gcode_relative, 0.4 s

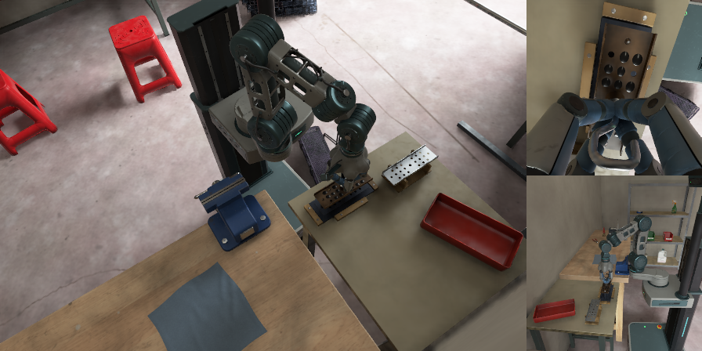R 447 53 974, 0 1 -100, -78 62 1, 0, tips 0 -10 157, 10 0 157, 0 10 157, -9 0 157. Base. Camera 777 -376 1874, -47 24 -85, 58 81 -10

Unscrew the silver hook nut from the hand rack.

G91 G1 X0.0 Y0.6 Z0.1 A0.0 B0.3 C4.7 S7.1
M100 (thumb) 0.0 -29.0 17.4
M100 (index) 40.7 0.0 30.2
M100 (middle) 0.0 40.9 29.6
M100 (ring) -41.1 0.0 30.8
